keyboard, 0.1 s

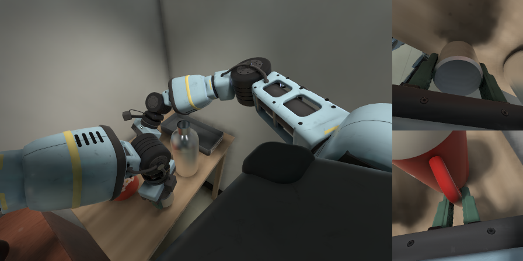R -230 464 359, -48 76 -44, -68 0 74, 15. L -100 479 205, 0 100 -1, 32 0 95, 60. Base. Camera 568, 0 70 72, 100 0 0

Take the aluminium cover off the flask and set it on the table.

R> x14 L> f12 s1 x5
